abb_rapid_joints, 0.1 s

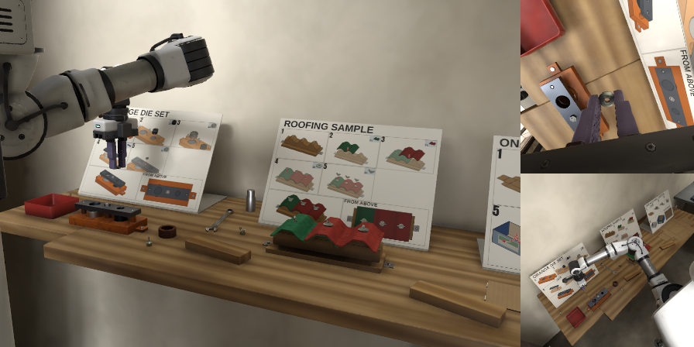R joints 17 106 -98 97 -75 81 -10, 695 271 135, 0 0 -100, 100 -6 0, 19. Torso joints 670. Base. Camera -138 -675 396, 84 50 -22, 52 -86 3
MoveAbsJ [17.3,106.1,-97.6,96.6,-74.6,80.7,-9.8], vmax, fine, tool0;
g_MoveTo 18.5;
Set_torso [670.3];
Set_base [0.0,0.0,0.0];

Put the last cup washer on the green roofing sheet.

MoveAbsJ [25.3,107.0,-96.9,101.3,-74.1,80.6,-10.1], vmax, fine, tool0;
g_MoveTo 0.4;
Set_base [-0.1,0.0,0.0];
